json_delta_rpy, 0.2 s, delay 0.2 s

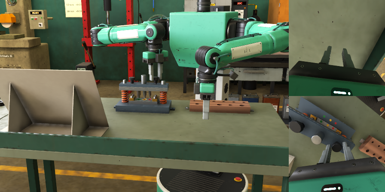R 496 -36 155, -1 0 -100, -89 45 1, 34. L 707 302 95, 0 0 -100, 92 39 0, 32. Base. Camera 1749 728 474, -80 -53 -27, -55 84 -2

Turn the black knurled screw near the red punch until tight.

{"right": {"position": {"x": 0.6, "y": -0.2, "z": 0.2}, "rotation": {"roll": 0.0, "pitch": 0.1, "yaw": 0.3}, "grip": 0.00}}
